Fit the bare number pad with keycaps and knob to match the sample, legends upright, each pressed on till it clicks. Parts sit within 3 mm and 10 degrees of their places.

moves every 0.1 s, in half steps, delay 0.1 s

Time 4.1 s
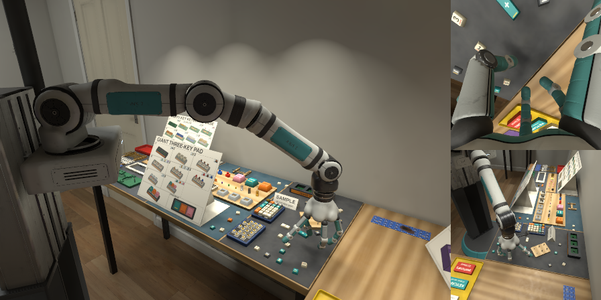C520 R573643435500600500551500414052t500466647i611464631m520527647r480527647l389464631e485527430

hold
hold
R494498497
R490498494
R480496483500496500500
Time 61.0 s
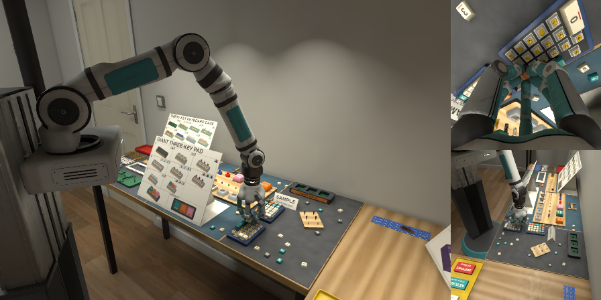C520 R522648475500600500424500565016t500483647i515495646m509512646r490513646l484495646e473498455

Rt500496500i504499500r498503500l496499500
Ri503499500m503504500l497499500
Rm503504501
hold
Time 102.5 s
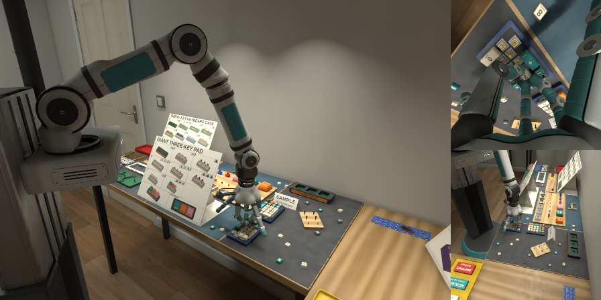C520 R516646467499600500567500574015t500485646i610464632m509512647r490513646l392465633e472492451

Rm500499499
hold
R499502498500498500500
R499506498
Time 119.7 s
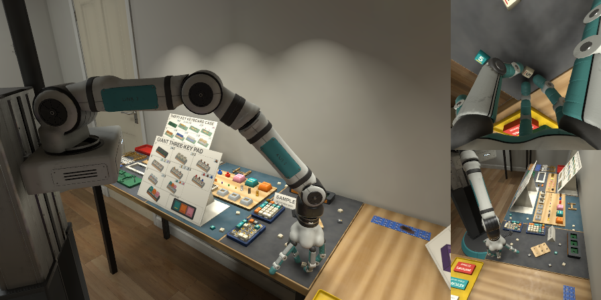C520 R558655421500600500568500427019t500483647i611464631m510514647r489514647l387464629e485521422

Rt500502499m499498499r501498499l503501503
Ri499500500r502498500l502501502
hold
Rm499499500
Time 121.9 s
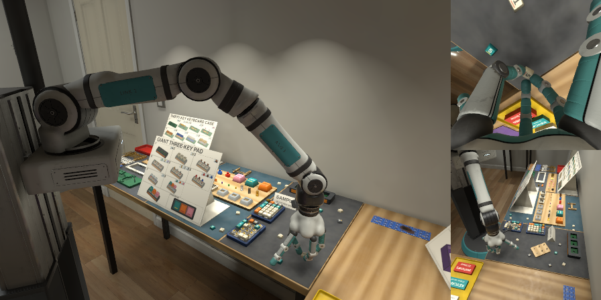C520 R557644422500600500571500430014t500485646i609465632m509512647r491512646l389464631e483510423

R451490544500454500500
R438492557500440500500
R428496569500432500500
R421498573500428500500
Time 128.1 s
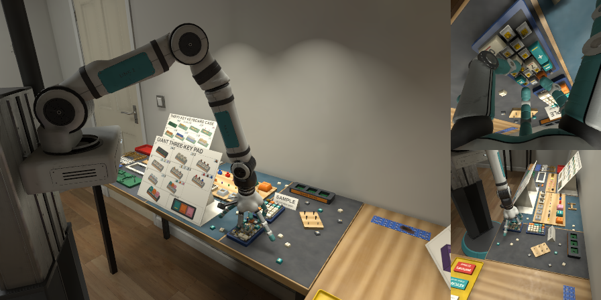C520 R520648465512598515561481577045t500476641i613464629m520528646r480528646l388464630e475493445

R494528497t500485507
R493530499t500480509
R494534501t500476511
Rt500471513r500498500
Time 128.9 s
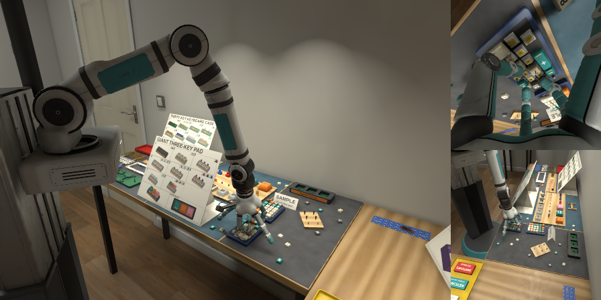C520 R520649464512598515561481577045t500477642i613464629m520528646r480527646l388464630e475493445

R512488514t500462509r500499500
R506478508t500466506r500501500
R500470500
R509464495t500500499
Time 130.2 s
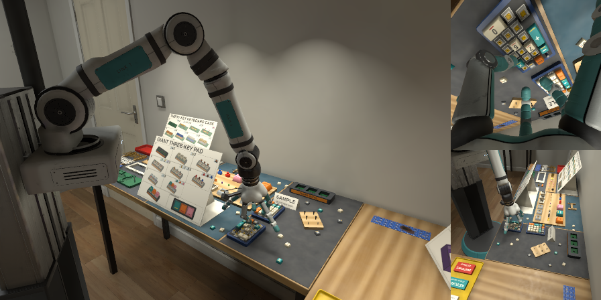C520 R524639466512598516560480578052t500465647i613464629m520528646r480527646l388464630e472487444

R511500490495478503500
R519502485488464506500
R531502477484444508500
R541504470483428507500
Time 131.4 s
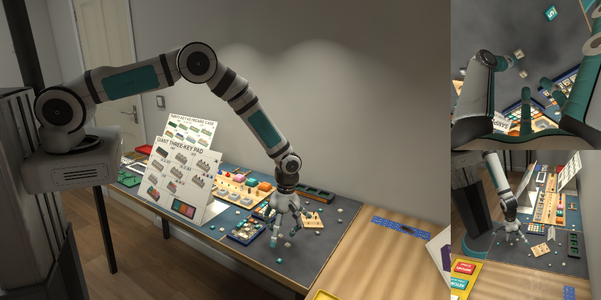C520 R549644448499600500422499562052t500465647i613464629m520528646r480527646l388464630e481506437

R511522490501472497500
R503522494499486498500
R501512497
hold
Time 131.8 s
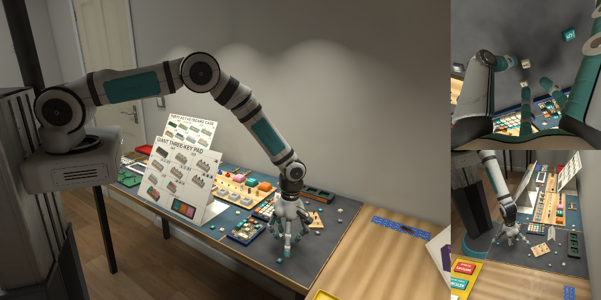C520 R550648447500600500414500551052t500465647i613464629m520528646r480527646l388464630e482510437

hold
hold
R497512490t500504500m499498500r501498500l499500499
R496524484t500507500m497495500r503495500
R495526487t500510500m495492500r505492500
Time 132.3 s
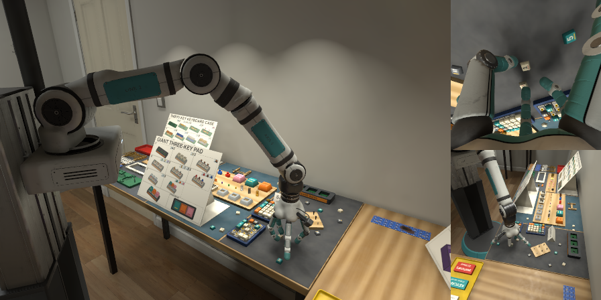C520 R550651445500600500414500551048t500469647i613464629m519526646r481526646l389464631e483512436

R499522494t500511500m494491500r507491500
R497516499t500511500m493491500r507491500l498499498
R497508499t500511500m493490500r507491500
Rt500505500m494491500r506492500
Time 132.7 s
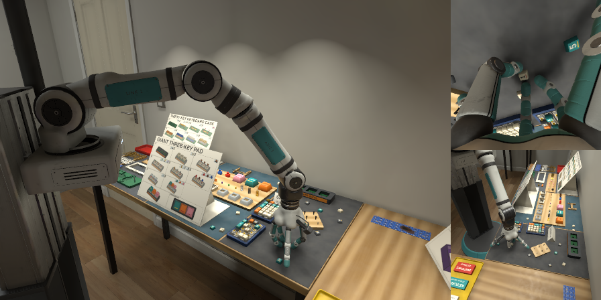C520 R550655445500600500414500551023t500482647i613464629m512516647r488516647l388464630e483515436

Rt500505500m497496500r503496500
Rt500502499m499499499r501499499
Rt500503499i499500502m500500499r500500499l501500500
Rr500499499
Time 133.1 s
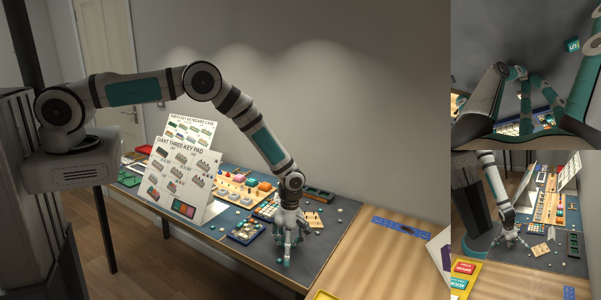C520 R550655445500600500414500551014t500486646i613464629m509512646r491513646l388464630e483515436

Ri498501502l501500501
Ri497501502
Ri498501502r501499500
hold
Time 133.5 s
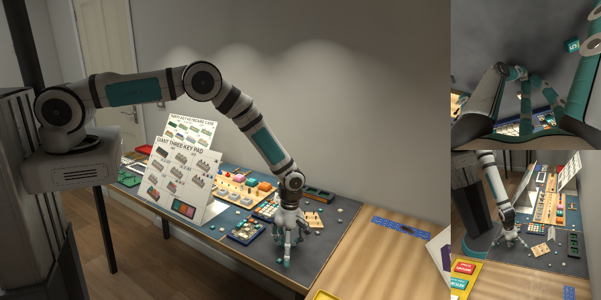C520 R550655445500600500414500551013t500486646i610464632m509512646r491513646l390464631e483515436

hold
R499496498
R499494498
R499490498
R497482499
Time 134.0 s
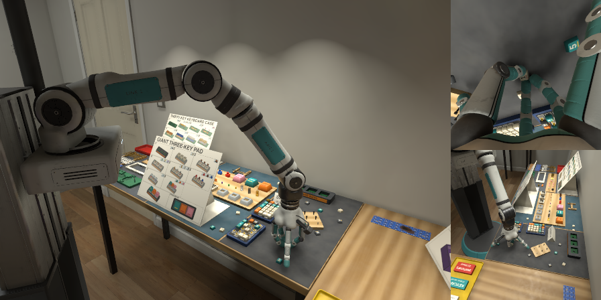C520 R550654445500600500414500551013t500486646i610465632m509512646r491513647l389464631e483514436

R497470499
R500460500
R499464498501500502500
hold
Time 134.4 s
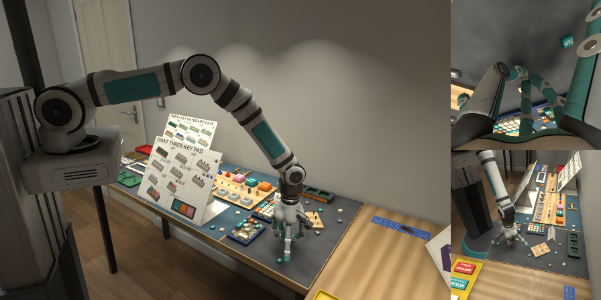C520 R550648445500600500414500551013t500486646i610465632m509512646r491513647l389464631e482509435

R499494498
hold
Rr500498499
R496494500
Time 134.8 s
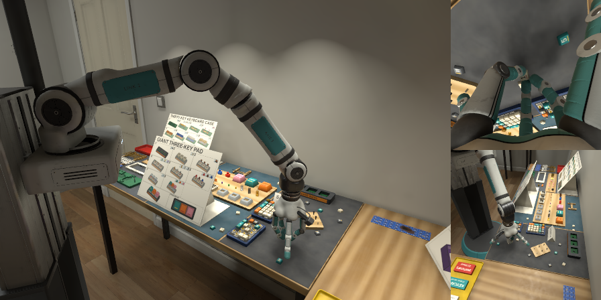C520 R550647445499600500414499551013t500486646i610465632m509512646r491513647l389464631e482509435

R492484502
R479480507500496500500
R457484513500494500500
R431488523500490500500r501499500
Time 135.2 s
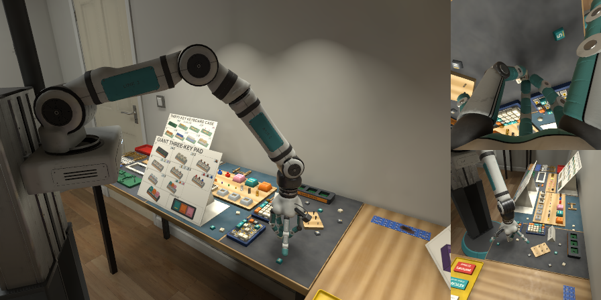C520 R545644446500600500413499549013t500486646i610465632m509512646r491512646l389464631e480503436

R403490530500486500500
R386494537500484500500
R381500540500482500500r501499499
R396504534500484500500
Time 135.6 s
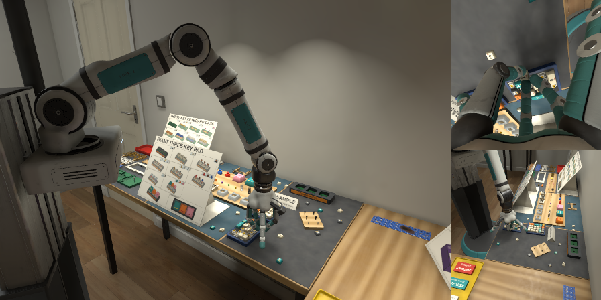C520 R522643454500600500408500538013t500486646i610465632m509512646r491512647l389464631e474491443

R421508526500488500500
R448510516501494502500
R472512508501496502500
R488510502
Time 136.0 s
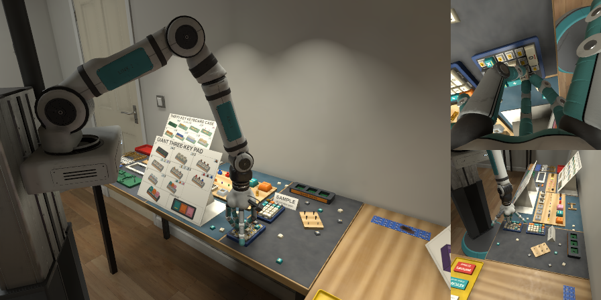C520 R510645459500600500405500532013t500486646i610465632m509512646r492512646l389464631e472489447

hold
hold
hold
R499502498
R499506498500502500500
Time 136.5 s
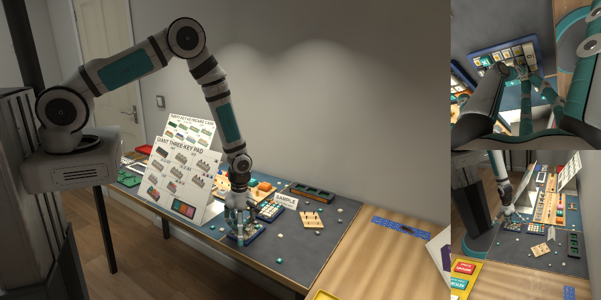C520 R509646459500600500405500532013t500486646i610465632m509512646r492512646l389464631e472489447

R498508496
R499508498
R501508497
R499506498
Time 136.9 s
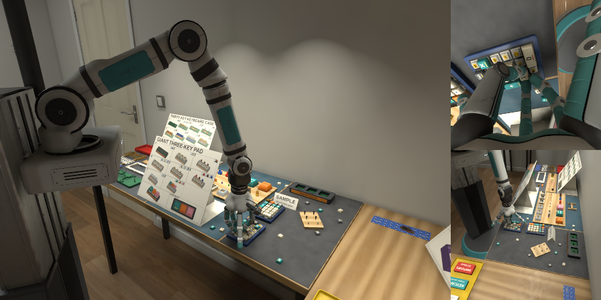C520 R509648459500600500406500533013t500486646i610465632m509512646r492512646l389464631e473491447

hold
R499500498
hold
Rr500498499
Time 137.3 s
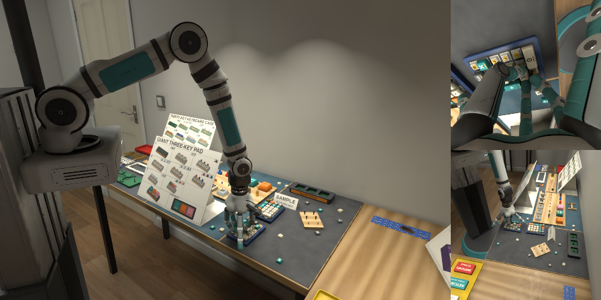C520 R509649459500600500406500533013t500487646i610465632m509512646r492512646l389464631e473492447

Rr500499500
hold
Rt500499500r500501500
Rm501501500
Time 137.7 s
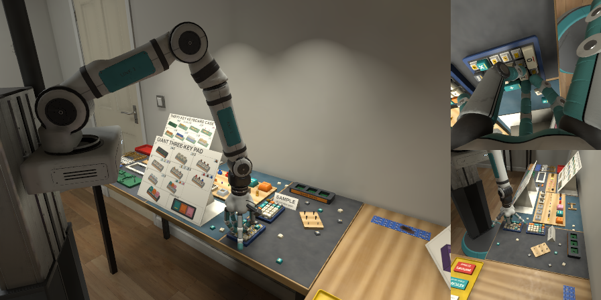C520 R509649459500600500406500533013t500487646i610465632m509512646r491513647l389464631e473492447

Rt500498500r499501500
Rt500498500m501502500r499501500
Rt500496500m502503500r498503500
Rt500492500i501500499m503505500r497504500
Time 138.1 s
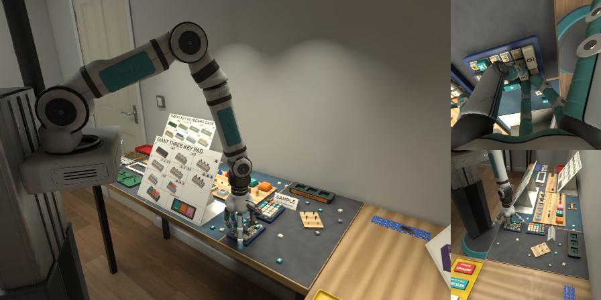C520 R509649459500600500406500533017t500485646i610465632m510514646r491514647l389464631e473492447

Rt500491501i502499498r497504500l499500499
Rt500492501m502503501l498500498
R499496498t500498501i502499498
R499486498t500501500
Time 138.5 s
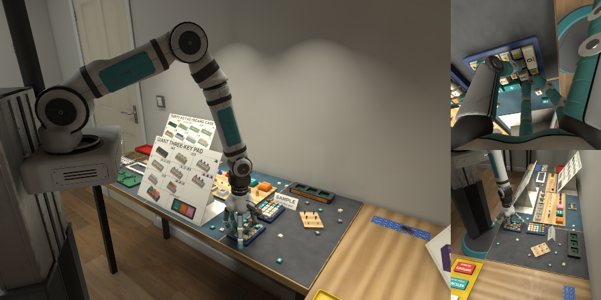C520 R510649459500600500406500533029t500476647i611464630m512518646r488518646l390464632e473492447

R496478497l497499497
R497482499t500502500
R499492498t500501500
Rl497499497
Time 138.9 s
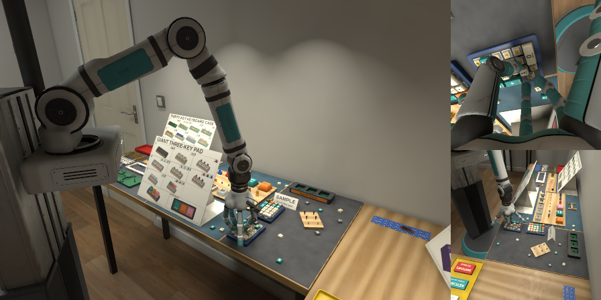C520 R509646459500600500406500533028t500478647i612464630m513518647r488518647l389464631e472489447

hold
R497498499t500499500m501501500r499501500
R490494503504500507500t500495500m503504500r496504500
R481490507506500515500t500492500m505507500r495507500
R472490510508500520500t500489500m507509500r493509500
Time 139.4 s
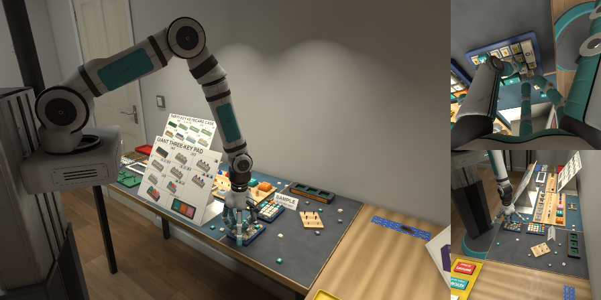C520 R507645460494600502406494533035t500474647i612464630m515521647r485521646l389464631e472489447

R469494514509500522500
R478500509507500517500
R487506505504500512500
R494512501
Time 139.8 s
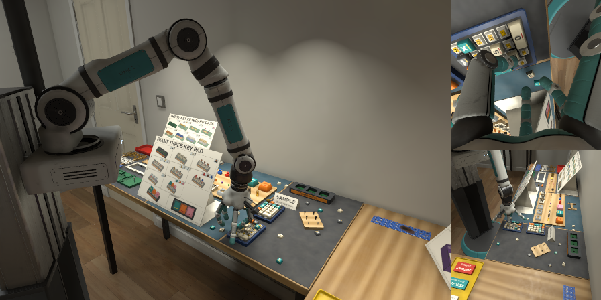C520 R502645462482598506407480532052t500466647i612464630m520527647r480528646l389464631e473491446

R499514498
R502514495
R502516495
R502520495
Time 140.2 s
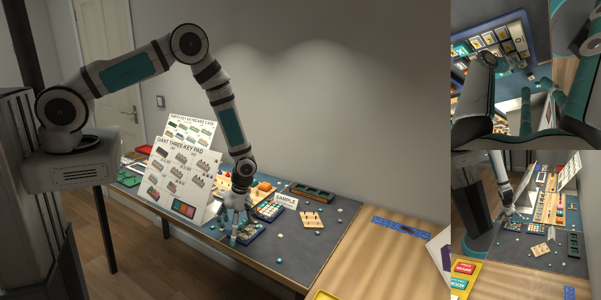C520 R503648462482598507407481532049t500471644i612464630m520528647r480528647l389464631e474493446

R501522493t500494503
R499524494t500490504
R495528496t500486506
R491532496t500482508
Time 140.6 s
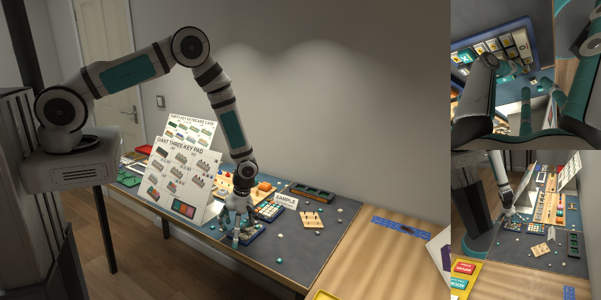C520 R505649461483598507407482533044t500479640i612464630m520528647r480528647l389464631e475495446

R489534497t500478510
R487532496t500474512
R485528497t500469513
R484516499t500466514
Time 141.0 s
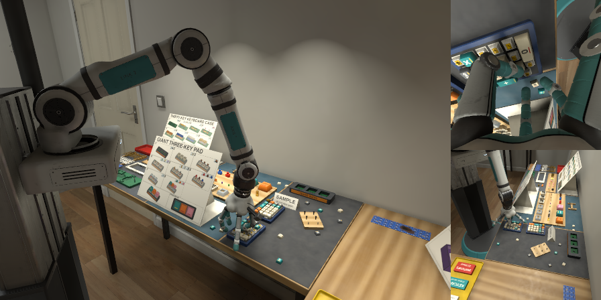C520 R506650461484598506407483533043t500481638i612464630m520528647r480528647l389464631e476496446

R482504500t500463514
R481496503t500462512
R483488502t500464509
R491480500t500468506
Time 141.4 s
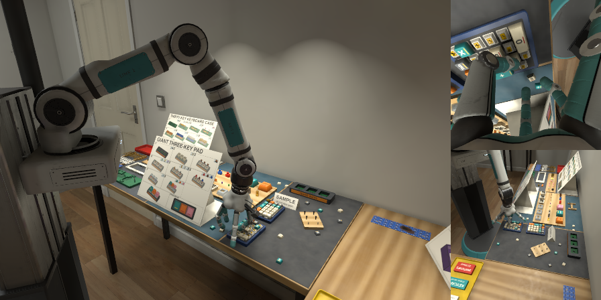C520 R502646462482598506407481532054t500463649i612464630m520528647r480528647l389464631e473492447

R500472500t500476503
R501466506t500503499
R502464512t500512498
R498478510t500520496
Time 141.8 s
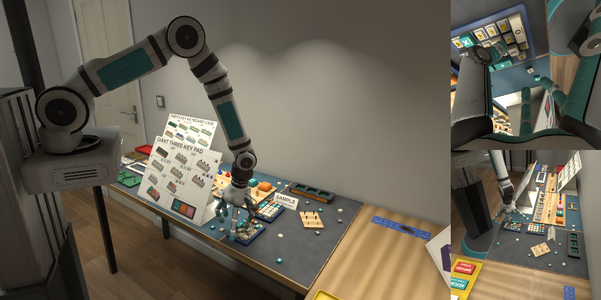C520 R502640464481598507408480533064t500448651i612464630m520528647r480528647l389464631e471487447

Rt500517496
R497498499
Rt500506498
R499498498
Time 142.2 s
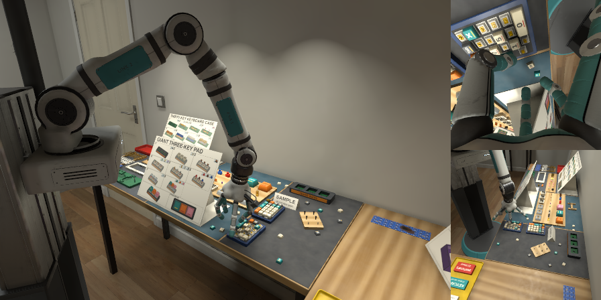C520 R502639465481598507408480532053t500465647i612464630m520528647r480528647l389464631e471486447

R505500497
R512500496501500497500
R530502493498502492500
R555502489495504487500
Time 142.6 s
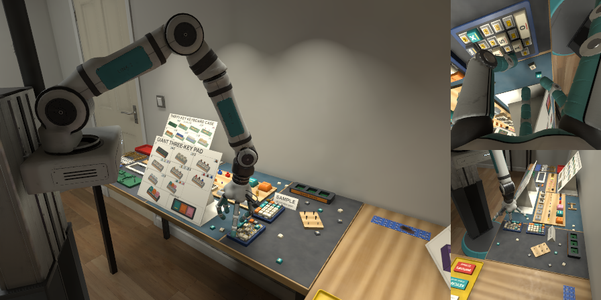C520 R506639464484598506407483533052t500466646i612464630m520528647r480528647l388464631e471487447

R586506487494506485500
R612508485493508483500
R621512482493508483500
R619514481493508483500
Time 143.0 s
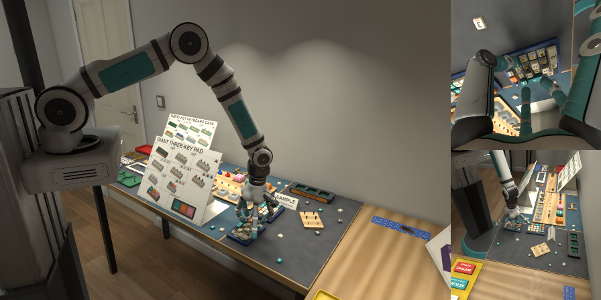C520 R529642461495600502408495538052t500466646i612464630m520528647r480528647l388464630e475495445

R596518486496506488500
R569520489500506496500
R541522492
R521522496
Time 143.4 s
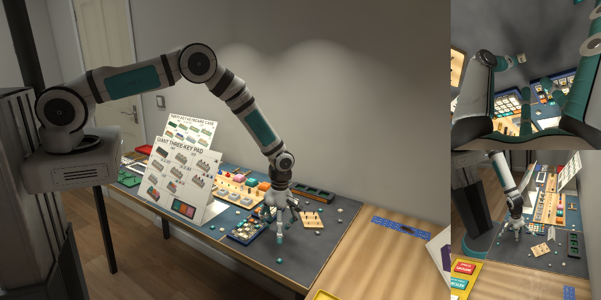C520 R545646459499600501409499542052t500466646i612464630m520528647r480528647l388464630e480507443

R505514497499500498500
hold
hold
R497510490t500501500m499498500r501499500l499499499
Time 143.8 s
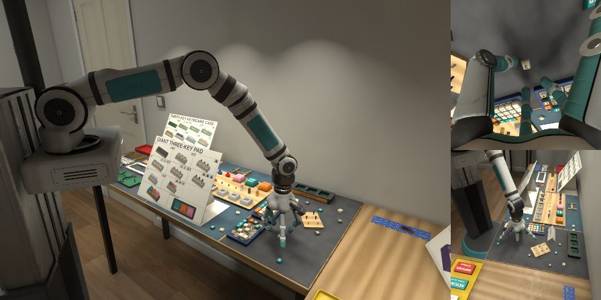C520 R546648459500600500409500542052t500466646i612464630m520528647r480528647l388464630e480509443

R496522484t500505500m497496500r503496500
R496526488500502500500t500508500m495493500r505493500
R497522495t500510500m493491500r506491500l499500499
R499516498t500511500m493490500r507490500
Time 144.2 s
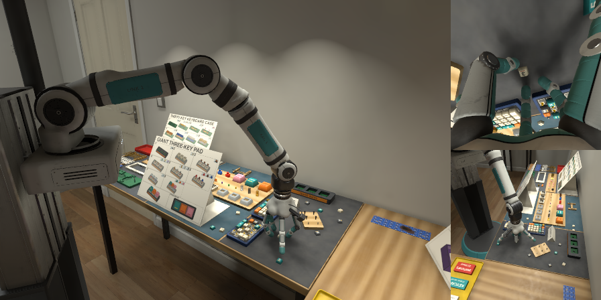C520 R546653457500600500410500543039t500473646i612464630m516522647r484522647l388463630e482513443

R499510498t500511500m493490500r507490500
Rt500511500m493491499r507491499
Rt500501499i499500501m499498499r501499499l499500499
Rt500501499m498498499r501499499l499500499
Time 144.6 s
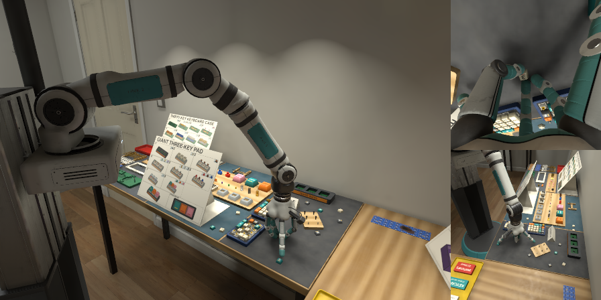C520 R546655457500600500410500543015t500485646i612464630m509512647r491513646l389464631e482514443

Rt500501500i498501502m499499500r501499500l500500499
Rt500502500i498501502
Rr501498500
hold
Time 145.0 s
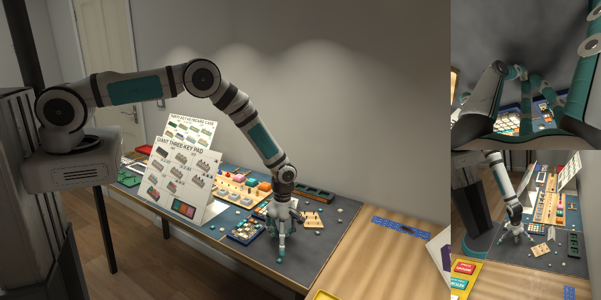C520 R546655457500600500410500543014t500485646i610464631m508511647r491512647l393465634e482514443

Ri499500501l497499497
hold
R499496498
R499494498i501500499
R499492498
R497486499
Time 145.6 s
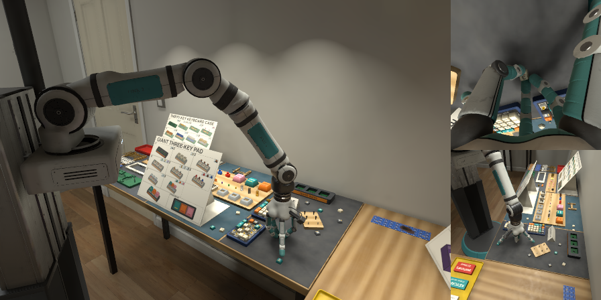C520 R546654457500600500410500543013t500485646i610464632m508511647r491512646l393466635e482513443

R496476497
R499466498
R499460498
R497472499
